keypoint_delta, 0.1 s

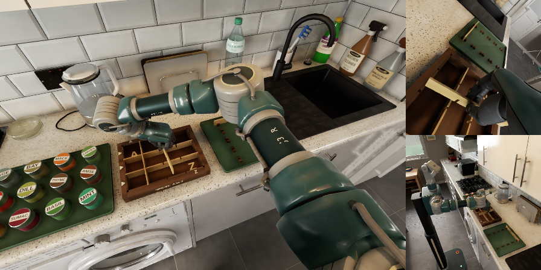R -140 514 398, 0 100 -1, 93 0 37, 1, tips 15 41 124, 24 56 125, 6 57 125, -10 42 57, -22 41 51. Base. Head -20 49. Camera 1507, 0 75 66, 100 0 0

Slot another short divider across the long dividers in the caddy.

R486504494504501505496501501t501505498i499496499m500497499r500500500l501499500 B500500500
